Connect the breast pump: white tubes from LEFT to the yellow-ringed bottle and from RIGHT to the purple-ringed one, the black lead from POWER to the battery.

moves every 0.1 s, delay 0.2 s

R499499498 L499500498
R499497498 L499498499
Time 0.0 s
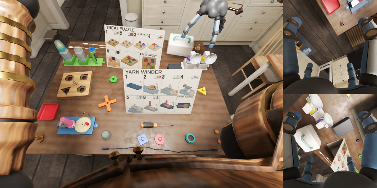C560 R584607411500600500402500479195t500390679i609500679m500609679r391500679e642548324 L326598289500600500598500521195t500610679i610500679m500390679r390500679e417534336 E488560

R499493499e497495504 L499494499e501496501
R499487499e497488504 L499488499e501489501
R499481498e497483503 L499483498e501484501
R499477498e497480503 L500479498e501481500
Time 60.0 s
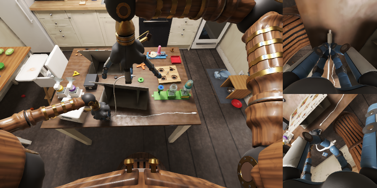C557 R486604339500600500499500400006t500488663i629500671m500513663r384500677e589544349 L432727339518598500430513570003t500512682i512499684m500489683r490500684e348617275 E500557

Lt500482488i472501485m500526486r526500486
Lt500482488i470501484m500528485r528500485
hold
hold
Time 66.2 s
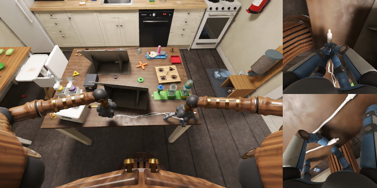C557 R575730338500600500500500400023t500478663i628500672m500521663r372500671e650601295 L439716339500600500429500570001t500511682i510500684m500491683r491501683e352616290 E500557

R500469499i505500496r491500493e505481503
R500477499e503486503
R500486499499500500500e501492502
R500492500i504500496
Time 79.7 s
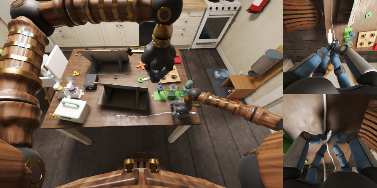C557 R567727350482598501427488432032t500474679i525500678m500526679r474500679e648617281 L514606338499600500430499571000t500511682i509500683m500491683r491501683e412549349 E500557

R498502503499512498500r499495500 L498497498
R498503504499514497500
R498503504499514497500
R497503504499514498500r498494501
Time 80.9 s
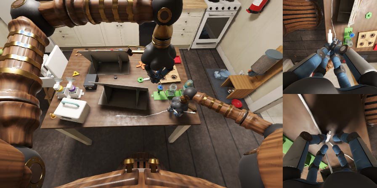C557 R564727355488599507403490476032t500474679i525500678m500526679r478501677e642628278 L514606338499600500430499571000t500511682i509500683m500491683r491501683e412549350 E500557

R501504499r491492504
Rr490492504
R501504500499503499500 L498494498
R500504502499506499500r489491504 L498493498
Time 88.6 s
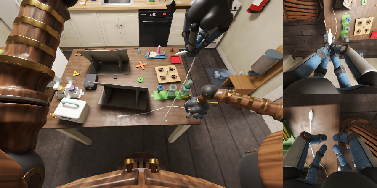C557 R589706339500600500428500430032t500474679i525500678m500526679r474500679e660596274 L547573343499600500430500571001t500511682i509501683m500491683r491502683e445524347 E500557

L502505501t500478487i468499482m500531482r532499482
L493508501t500481489i472499485m500527485r527499485
L485512499
L481514498
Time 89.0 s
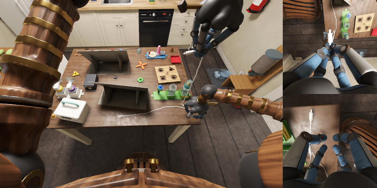C557 R589706339500600500428500430032t500474679i525500678m500526679r474500679e659596274 L553574345499600500430499572001t500511682i510501683m500491683r491501683e451525346 E500557

L480514499e483514506
L479514499e483513505
R499500499 L479514499
R497500499 L479514499
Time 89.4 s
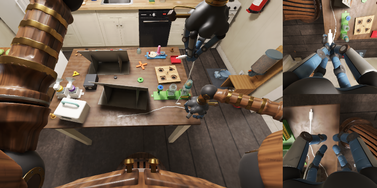C557 R589706339500600500428500430032t500474679i525500678m500526679r474500679e660596274 L547580345500600501430500572001t500511682i510501684m500491683r491501683e444529348 E500557

R495500500 L477514499
R493501500 L475514499499500500500
R490503501 L473514499
R488504502 L472514499
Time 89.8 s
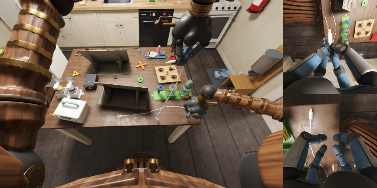C557 R588707339500600500428500430032t500474679i525500678m500526679r474500679e659597275 L538587345500600501430500572001t500511682i510501684m500491683r491501683e434532349 E500557

R487504502 L472514499
R487504502 L472514499e476513500
R487504502 L472514499e475513499
R487504502 L472514499e475513498
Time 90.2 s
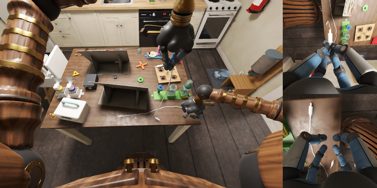C557 R584708340500600500428500430032t500474679i525500678m500526679r474500679e658599278 L526593345500600500430500572001t500511682i510501684m500491683r491501683e422536349 E500557

R487504502 L472515499
R487504502 L472515499
R487504502 L471514499
R487504502 L471514498
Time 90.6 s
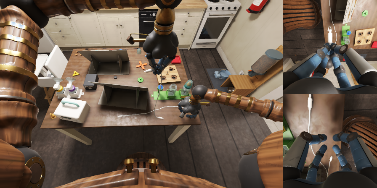C557 R579711341501600500428500430032t500474679i525500678m500526679r474500679e655603282 L514600346500600500430500572001t500511682i510501684m500491683r491501683e410541348 E500557

R487504502 L472514499
R487504502 L473514499
R489504501 L475513499
R491503501 L479511499
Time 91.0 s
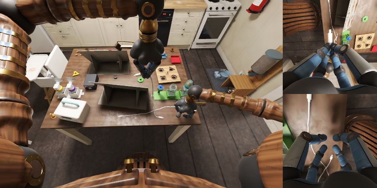C557 R573713343500600500428500430032t500474679i525500678m500526679r474500679e652606286 L502607346500600500430500572001t500511682i510501684m500491683r491501683e398545345 E500557

R493502500 L485507499
R495501500 L490503499
L495501498
hold
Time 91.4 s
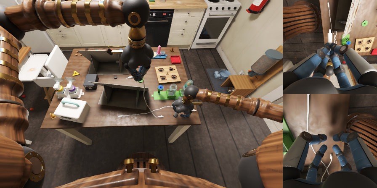C557 R570715344501600500428500430032t500474679i525500678m500526679r474500679e650608288 L494612346500600500430500572001t500511682i510501684m500491683r491501683e390548341 E500557

hold
hold
hold
hold
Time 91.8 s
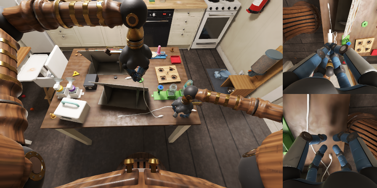C557 R569715344500600500428500430032t500474679i525500678m500526679r474500679e649609288 L493613346500600500430500572001t500511682i510501684m500491683r491501683e389548341 E500557

hold
hold
R496499499500499500500 L499498499
R492499498 L499497499e501504501
R488500498500498500500 L498495499
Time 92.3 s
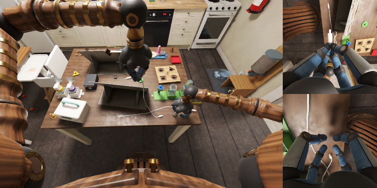C557 R569715344500600500428500430032t500474679i525500678m500526679r474500679e649609288 L493613346500600500430500572001t500511682i510501684m500491683r491501683e389548341 E500557

R483500498501497500500 L498494498
R479500497501497500500 L498492498
R477500496500497500500 L499491498
R476500497500496500500 L499490499
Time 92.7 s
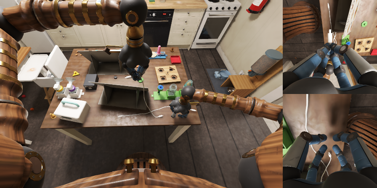C557 R564715344500600500430500428032t500474679i525500678m500526679r474500679e647610291 L493611346500600500430500572001t500511682i510501684m500491683r491501683e389548341 E500557

R475500497500496500500 L499490499
R475500496500496500500 L499491499
R476500496501497500500 L499491498
R479500497501497500500 L499491498
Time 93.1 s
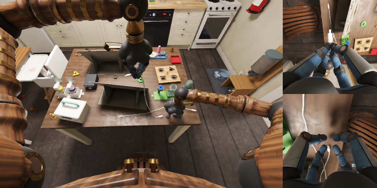C557 R554716342500600500434500424032t500474679i525500678m500526679r474500679e642613297 L493607346500600500430500572001t500511682i510501684m500491683r491501683e389546341 E500557

R482500497500497500500 L499493498
R487500498500498500500 L499495499
R491500499 L499496499
hold
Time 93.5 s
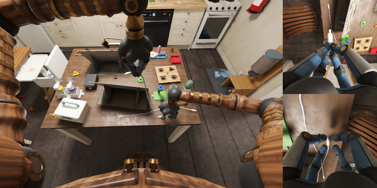C557 R545716341500600500438500421032t500474679i525500678m500526679r474500679e637616302 L493604346500600500430500572001t500511682i510501684m500491683r491501683e389544340 E500557

hold
hold
R499499498
hold
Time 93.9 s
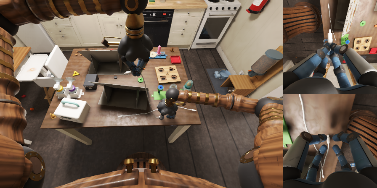C557 R543716341500600500439501421032t500474679i525500678m500526679r474500679e635616303 L493603346500600500430500572001t500511682i510501684m500491683r491501683e389543340 E500557

hold
hold
hold
hold
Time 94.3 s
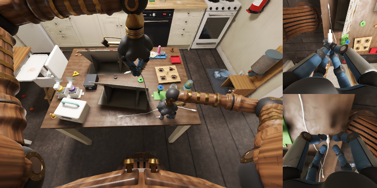C557 R543716341500600501439500421032t500474679i525500678m500526679r474500679e635616303 L493603346500600500430500572001t500511682i510501684m500491683r491501683e389543340 E500557

R497499499500499501500 L498498497
R495500500500499502500 L497497494
R492501500499500504500 L497496491
R488501499499500505500 L496495488
R484501499500499506500 L495494485
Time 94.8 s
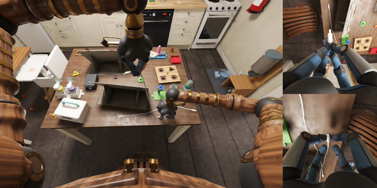C557 R542716341499600500439499420032t500474679i525500678m500526679r474500679e635617303 L492602345500600500430500572001t500511682i510501684m500491683r491501683e389543340 E500557

R483502499499499507500 L494493484
R484502500499500507500 L494493485
R487501500500500506500 L495495487
R490500499500499505500 L497496490e499503500
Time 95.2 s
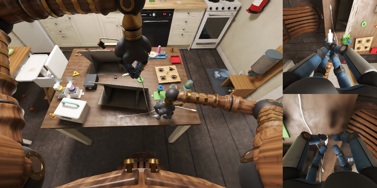C557 R535717341490599498441492420032t500474679i525500678m500526679r474500679e634619302 L491600339500600500430500572001t500511682i510501684m500491683r491501683e387541339 E500557

R494500499 L498497494
R497500499500500501500 L499498497
hold
hold
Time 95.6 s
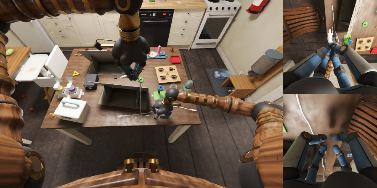C557 R531718342483599498442488420032t500474679i525500678m500526679r474500679e634621301 L489598336500600500430500572001t500511682i510501684m500491683r491501683e386541338 E500557

hold
hold
hold
hold
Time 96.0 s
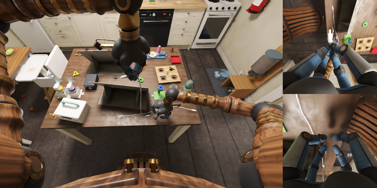C557 R531718342483598498442488420032t500474679i525500678m500526679r474500679e634621300 L489598335500600500430500572001t500511682i510501684m500491683r491501683e386540338 E500557

R498499499 L499499498
R496499499500501501500 L499498498
R494499499 L499496498
R493499499500501501500 L499494499
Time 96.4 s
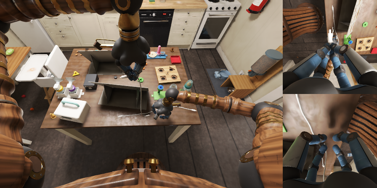C557 R530718342483598498442488420032t500474679i525500678m500526679r474500679e634621300 L489598335500600500430500572001t500511682i510501684m500491683r491501683e386540338 E500557

R490499499500501501500 L499493499
R489498499500501502500 L499493498
R489498499500501502500 L500492498
R489498498500502502500 L500492498
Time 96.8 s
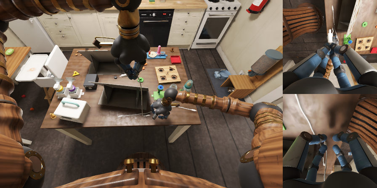C557 R527718342481598498441487421032t500474679i525500678m500526679r474500679e632623301 L489596335500600500430500572001t500511682i510501684m500491683r491501683e386539338 E500557

R489498498500502502500 L500492498
R489498499500501502500 L499492499
R490499499500501501500 L499493499
R491499499500501501500 L499495498
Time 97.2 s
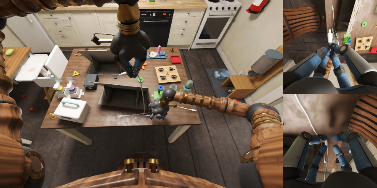C557 R522717341478597498439484422032t500474679i525500678m500526679r474500679e631625301 L489593335500600500430500572001t500511682i510501684m500491683r491501683e387537338 E500557

R493499499500501501500 L499496498
R496499499 L499497499
hold
hold
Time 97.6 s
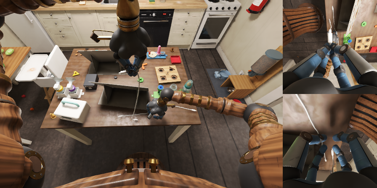C557 R519717341476597498438483423032t500474679i525500678m500526679r474500679e629627301 L489591335500600500430500572001t500511682i510501684m500491683r491501683e387536337 E500557

hold
hold
hold
hold
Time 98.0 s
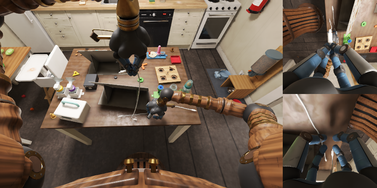C557 R518717341476597498438483423032t500474679i525500678m500526679r474500679e628627301 L489590335500600500430500572001t500511682i510501684m500491683r491501683e387536337 E500557

hold
L500499498
hold
hold
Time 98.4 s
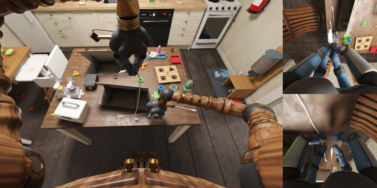C557 R518717341476597498438483423032t500474679i525500678m500526679r474500679e628627301 L489590335500600500430500572001t500511682i510501684m500491683r491501683e387536337 E500557

hold
R499499498500500501500
R496499498500500502500
R493499498500500503500
